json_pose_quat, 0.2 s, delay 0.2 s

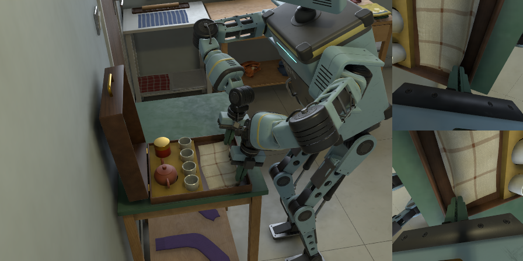R 381 18 28, 26 -3 -97, 96 -9 26, 3. L 398 223 28, 25 -4 -97, -96 9 -26, 3. Base. Camera 716 1179 998, -15 -79 -60, -97 22 -6
{"right": {"position": [0.381, 0.018, 0.028], "rotation": [0.099, 0.732, 0.669, 0.084], "gripper": 0.003}, "left": {"position": [0.398, 0.223, 0.028], "rotation": [0.082, -0.667, 0.734, -0.100], "gripper": 0.003}, "base": [0.000, 0.000, 0.000]}

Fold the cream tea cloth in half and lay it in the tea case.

{"right": {"gripper": 0.016}, "left": {"position": [0.399, 0.223, 0.028], "gripper": 0.016}}
